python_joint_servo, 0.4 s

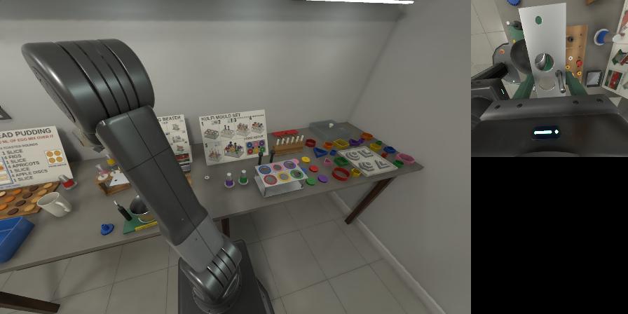R joints -39 27 87 0 67 -50, 459 237 210, 0 -1 -100, 100 -2 0, 66. Torso joints 474. Base. Camera -87 -21 685, 74 -20 -65, -27 -96 0
arm.servo_j([-0.679, 0.465, 1.512, -0.006, 1.166, -0.872])
arm.gripper.move(0.066)
torso.move(0.474)
base.move(0.000, 0.000, 0.000)

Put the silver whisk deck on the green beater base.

arm.servo_j([-0.703, 0.496, 1.534, 0.007, 1.111, -0.955])
arm.gripper.move(0.056)
